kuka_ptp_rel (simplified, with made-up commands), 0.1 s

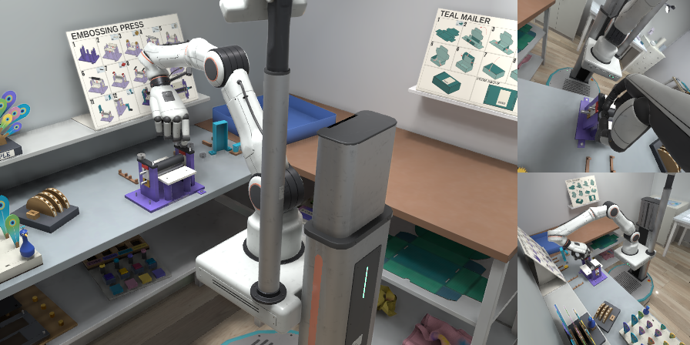R joints 9 32 73 -50 144 135, 548 -73 136, -1 -1 -100, -93 36 0, 7, tips 22 47 153, 27 87 156, 9 64 89, -14 62 79, -31 59 72. Torso joints 401. Base. Camera -752 971 889, 60 -66 -46, -73 -68 2

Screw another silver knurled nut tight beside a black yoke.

GRIP(6.3)
SET_thumb({thumb_x -1.0, thumb_y -4.0, thumb_z 1.0})
SET_index({index_x 0.0, index_y 4.0, index_z 1.0})
